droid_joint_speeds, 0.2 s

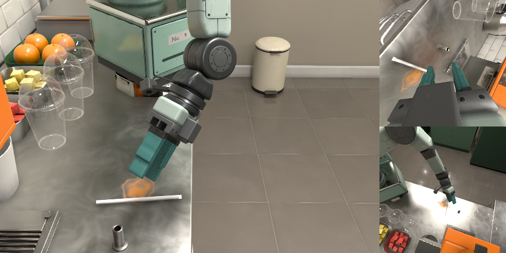R joints -74 57 -7 105 -92 36 51, 334 406 102, 72 3 -70, 67 26 70, 43. Camera 636 826 534, -58 -60 -56, -72 70 0

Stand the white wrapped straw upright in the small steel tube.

[-0.03, 0.15, 0.13, -0.25, 0.66, 0.39, -1.12, 0.54]
